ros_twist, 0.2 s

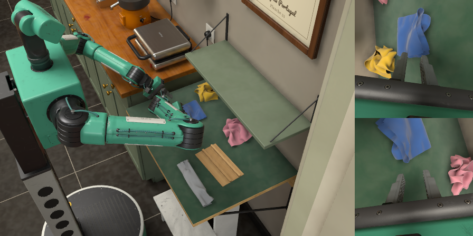R 578 -31 107, 60 16 -79, 79 -31 53, 35. L 577 116 107, 60 -38 -71, -70 18 -69, 24. Base. Camera 25 -1251 1504, 28 63 -72, 89 -45 -5

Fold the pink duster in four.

right_twist: {linear: {x: -0.039, y: -0.075, z: 0.068}, angular: {x: 0.37, y: 0.16, z: -0.41}}
right_gripper: {position: 0.040}
left_twist: {linear: {x: -0.086, y: 0.033, z: 0.080}, angular: {x: 0.00, y: 0.00, z: 0.00}}
left_gripper: {position: 0.030}
cmd_vel: {linear: {x: 0.000, y: 0.000}, angular: {z: 0.00}}
